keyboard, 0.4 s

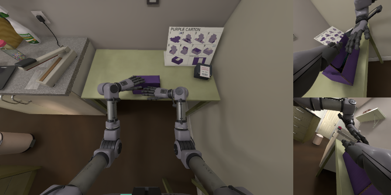R 50 691 294, -43 90 1, -87 -42 25, 29, tips 56 104 74, 30 143 97, 5 153 102, -20 145 97, -44 123 85. L -96 646 348, 25 95 16, -77 30 -56, 32, tips 56 -103 74, 31 -147 90, 5 -154 102, -20 -145 98, -44 -122 85. Base. Head 0 66. Camera 1511, 0 91 41, 100 0 0

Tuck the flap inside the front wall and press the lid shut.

R> f1 x1 little -1 3 -5 L> f2 s2 x1 index 1 1 2
